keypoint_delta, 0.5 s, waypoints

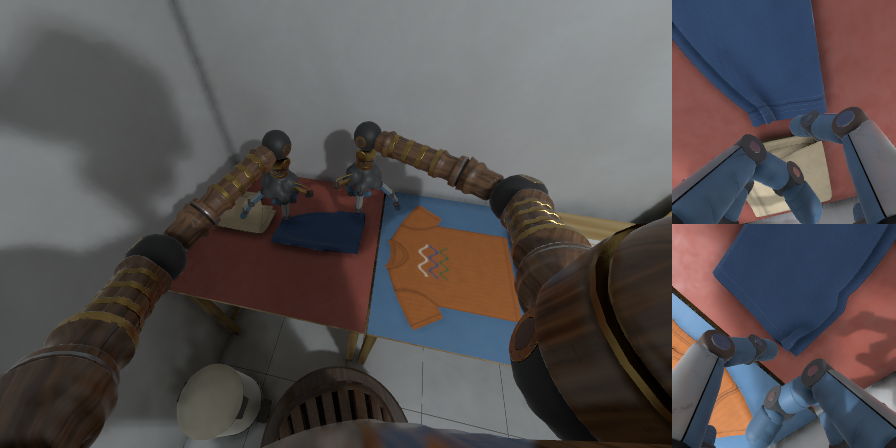R 89 772 646, -1 100 -7, 20 8 98, 50, tips 0 -23 177, -26 0 113, 0 47 179, -136 0 162. L -191 773 614, -8 100 -5, 31 -3 -95, 50, tips 0 22 177, -26 0 113, 0 -47 179, -139 0 161. Base. Camera 891, 0 81 58, 100 0 0

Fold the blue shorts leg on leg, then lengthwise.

R505588498497506513511496519t500500501i501500500m500500500r498500498 L498592510459501520506495518t500501500i500500501m500501501r500500499 B500500500
